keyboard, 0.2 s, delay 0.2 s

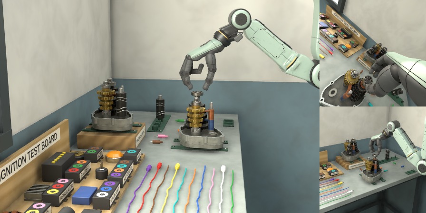R 131 249 1542, -7 100 0, -100 -7 3, 33, tips 19 30 149, 31 83 150, 8 82 150, -13 48 80. Base. Camera 457, 0 21 98, 100 0 0

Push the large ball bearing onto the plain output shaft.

> x16 thumb 0 2 -1 index 0 -3 0 middle 0 -4 -1
